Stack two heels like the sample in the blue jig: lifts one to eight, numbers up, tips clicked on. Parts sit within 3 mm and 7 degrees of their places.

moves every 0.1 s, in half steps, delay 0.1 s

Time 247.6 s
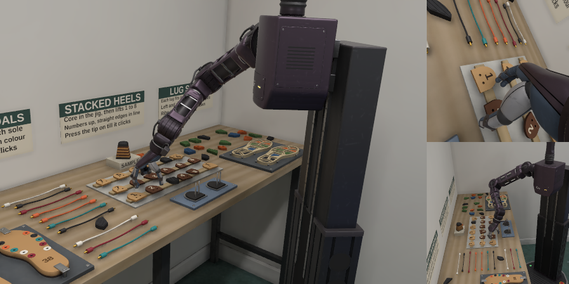C518 R454638561516599502402515515067t513499604i520580606m505579605r492533556l482533550e500558608

R466516479503556520500e486546443
R477510486503538512500
R488504491503522505500
hold
hold
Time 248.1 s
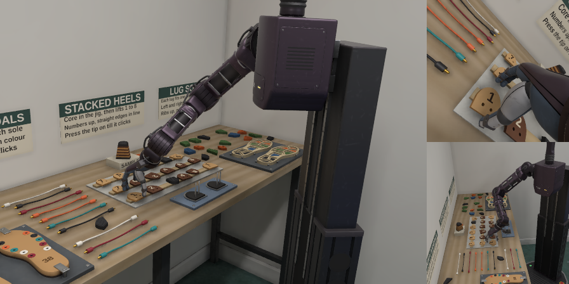C518 R444642557500600500418500558067t513499604i520580606m505579605r492533556l482533550e497569595

hold
hold
R501500497
Re513512499
Re532528495
R502500499e541536491
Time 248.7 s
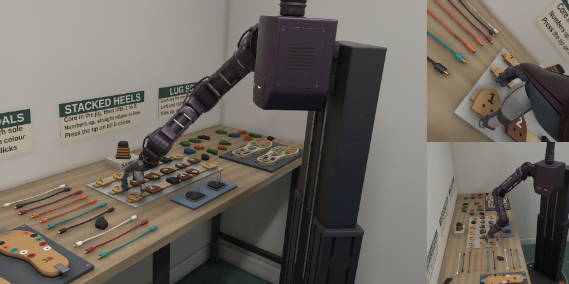C518 R444642556500600500419500558067t513499604i520580606m505579605r492533556l482533550e498570595

Re545538486
Re545538482
Re545538477
Re544538473
Re546538467
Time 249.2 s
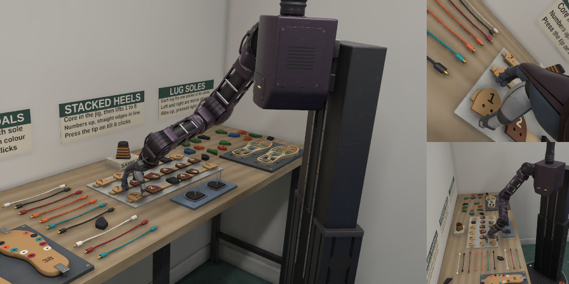C518 R444642557501600500419501558067t513499604i520580606m505579605r492533556l482533550e509580590

Re544536461
Re540532462
hold
hold
hold
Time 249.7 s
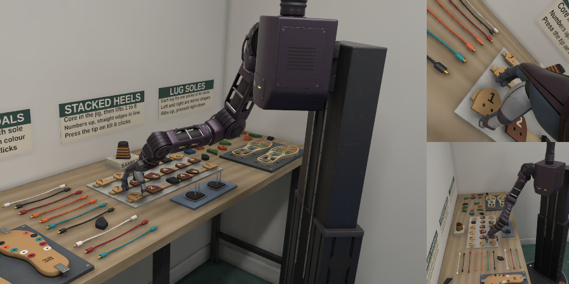C518 R444642557501600500419501558067t513499604i520580606m505579605r492533556l482533550e519588582

R503514501501496502500t500506500i500496500m500495500
R504526502501490502500
R503520501t500506500i500496500m500495500
R502506499t500506500i500496500m500495500
Rt500505500i500496500m500495500
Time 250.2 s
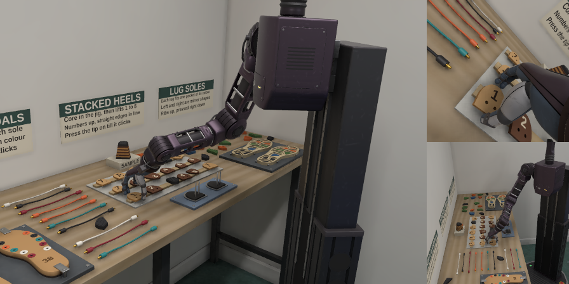C518 R445646557500600500416500554057t513505604i520576606m505574605r492533556l482533550e520588582

Rt500505500i500496500m500495500
Rt500500501i500496500m500499500
Ri500496500m500501500
Rt500503500i500500499m500499500
Rt500509499i500499500m500496499r500500498l500500499
